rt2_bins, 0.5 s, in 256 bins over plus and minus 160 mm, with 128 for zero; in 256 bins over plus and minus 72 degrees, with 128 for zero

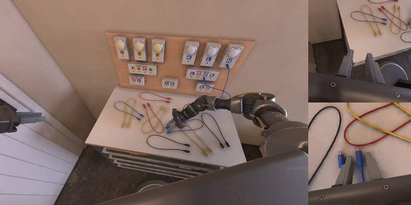R 483 -204 18, 0 65 -76, 100 0 0, 25. L 488 390 337, 44 -50 -74, -75 -67 0, 25. Base. Head -13 50. Camera 125 -17 746, 63 -14 -77, -22 -98 0

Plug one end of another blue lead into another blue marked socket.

0 128 128 129 128 128 128 254 128 128 128 128 128 128 196 128 128 128 128 128
